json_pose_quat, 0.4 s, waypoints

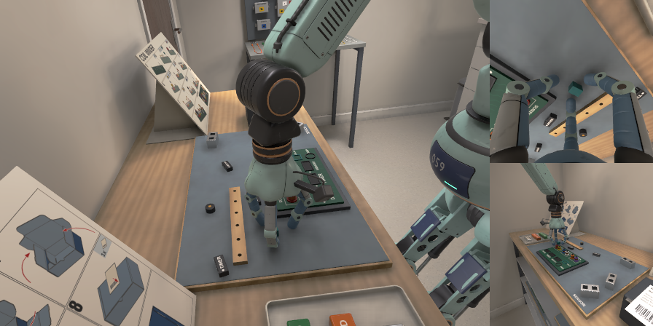R 519 192 31, 0 0 -100, 97 23 0, 45, tips 0 -30 146, 27 15 146, -27 15 146. Base. Camera 567 591 417, -1 -85 -52, -99 7 -9
{"arm": {"position": [0.519, 0.192, 0.031], "rotation": [0.000, -0.621, -0.783, -0.002], "gripper": 0.045, "thumb": [0.000, -0.030, 0.146], "index": [0.027, 0.015, 0.146], "middle": [-0.027, 0.015, 0.146]}, "base": [0.000, 0.000, 0.000]}

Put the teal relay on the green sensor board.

{"arm": {"position": [0.519, 0.192, 0.033], "rotation": [0.001, -0.623, -0.783, -0.002], "gripper": 0.048, "thumb": [0.000, -0.032, 0.146], "index": [0.028, 0.016, 0.146], "middle": [-0.028, 0.016, 0.146]}}
